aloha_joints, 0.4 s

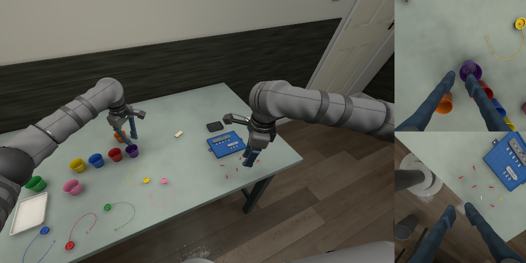R joints 76 60 -77 129 123 -116 39, 399 -246 164, 0 0 -100, 93 -37 0, 20. L joints 69 25 -69 67 107 -114 -45, 644 191 81, -1 0 -100, -86 51 1, 23. Camera 99 -14 648, 68 -12 -72, -17 -98 0
[1.208, 0.444, -1.206, 1.170, 1.860, -1.993, -0.790, 0.18, 1.318, 1.042, -1.350, 2.250, 2.149, -2.028, 0.676, 0.16]

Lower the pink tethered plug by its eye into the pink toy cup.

[1.164, 0.416, -1.193, 1.130, 1.785, -1.935, -0.934, 0.32, 1.318, 1.042, -1.349, 2.250, 2.148, -2.027, 0.675, 0.16]
